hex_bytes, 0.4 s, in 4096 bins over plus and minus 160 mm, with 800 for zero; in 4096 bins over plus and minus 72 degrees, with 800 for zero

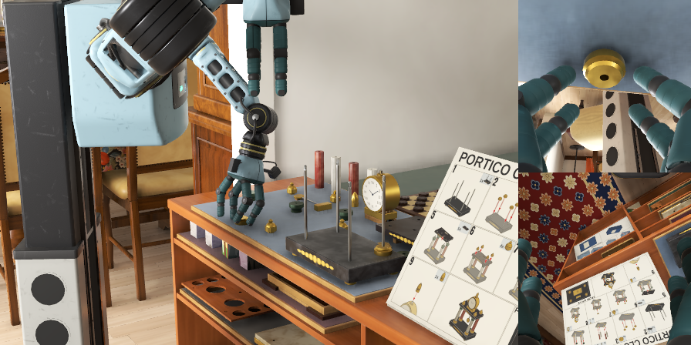R 8 179 1233, 0 100 0, 1 0 100, 112, tips 19 -66 131, 19 66 131, -19 66 131, -19 -66 131. L -65 569 1839, -27 94 -22, 61 -1 -79, 45, tips 18 31 131, 19 -31 131, -19 -30 131, -19 30 131. Base. Camera 603, -1 25 97, 100 2 0

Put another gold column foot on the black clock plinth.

8008008008008008000008008008008008008008008008008008008007FD8037FC800800800C8280077E7EF8008A17E280089F7E28007667E1800800800
